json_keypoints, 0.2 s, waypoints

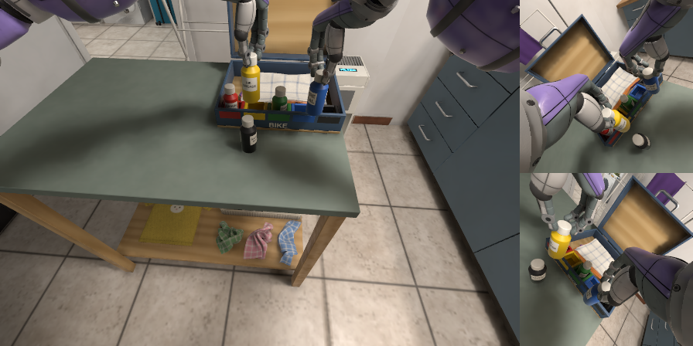R 624 -76 175, 0 0 -100, 92 38 0, 18, tips 15 28 124, 22 60 126, 5 61 125, -13 54 122. L 615 60 206, -1 0 -100, -93 37 1, 18, tips 15 -30 124, 21 -63 125, 4 -63 126, -12 -58 121. Base. Head 5 52. Camera 189 7 397, 61 5 -79, 9 -100 0
{"right": {"points": [624.6, -76.0, 294.5, 606.7, -83.3, 174.6, 641.7, -68.8, 174.5], "thumb": [15.0, 27.8, 124.4], "index": [21.7, 60.2, 126.0], "middle": [4.6, 61.3, 125.2], "ring": [-12.6, 54.2, 121.7]}, "left": {"points": [616.0, 59.6, 326.4, 597.4, 66.9, 206.6, 632.8, 52.8, 206.3], "thumb": [15.3, -29.9, 124.0], "index": [20.7, -62.6, 125.3], "middle": [3.8, -63.3, 125.6], "ring": [-12.3, -57.6, 121.3]}, "base": [0.0, 0.0, 0.000], "head": [0.088, 0.907]}

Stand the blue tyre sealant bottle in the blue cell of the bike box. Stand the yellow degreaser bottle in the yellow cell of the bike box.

{"right": {"points": [643.6, -70.2, 294.6, 633.1, -74.5, 174.6, 654.5, -65.7, 174.6], "thumb": [16.9, 43.0, 120.1], "index": [20.4, 50.2, 122.8], "middle": [4.7, 56.5, 123.3], "ring": [-12.6, 54.4, 121.7]}, "left": {"points": [641.1, 59.2, 319.9, 630.1, 63.6, 199.9, 651.6, 55.0, 199.8], "thumb": [16.2, -42.9, 120.2], "index": [20.3, -55.1, 123.0], "middle": [4.7, -57.4, 123.5], "ring": [-12.3, -58.3, 121.3]}, "base": [0.1, 0.0, 0.000], "head": [0.089, 0.907]}
